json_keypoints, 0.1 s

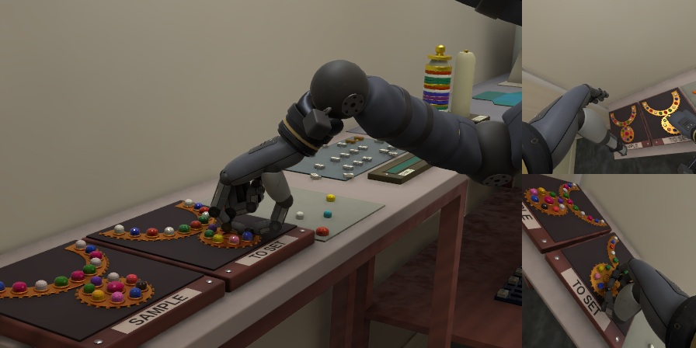R 575 -108 20, 0 1 -100, 98 17 1, 3, tips 17 33 106, 20 57 108, 6 45 63, -10 43 56, -22 42 51. L 610 11 365, 0 0 -100, -100 0 0, 96, tips 15 12 123, 21 -106 124, 4 -106 125, -13 -107 122, -28 -104 102. Camera 264 829 360, 29 -92 -25, -95 -31 4
{"right": {"points": [574.9, -108.5, 139.9, 564.3, -109.8, 19.9, 586.6, -105.8, 20.0], "thumb": [16.6, 33.5, 105.8], "index": [19.6, 56.9, 107.6], "middle": [6.4, 45.2, 62.7], "ring": [-10.5, 42.9, 56.1], "little": [-22.1, 41.7, 51.1]}, "left": {"points": [610.5, 10.7, 485.4, 552.5, 10.7, 365.4, 668.5, 10.8, 365.4], "thumb": [15.1, 12.0, 123.1], "index": [21.1, -105.7, 124.2], "middle": [4.0, -106.2, 125.3], "ring": [-12.5, -106.9, 121.5], "little": [-28.1, -104.4, 102.2]}}

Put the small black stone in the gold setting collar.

{"right": {"points": [574.4, -107.8, 140.8, 560.5, -109.9, 20.7, 588.9, -104.8, 20.8], "thumb": [16.6, 28.5, 106.8], "index": [19.6, 61.9, 107.6], "middle": [6.5, 45.3, 62.7], "ring": [-10.7, 43.2, 56.0], "little": [-21.7, 41.7, 51.2]}, "left": {"points": [610.9, 10.8, 485.4, 552.8, 10.8, 365.4, 668.8, 11.0, 365.4]}}
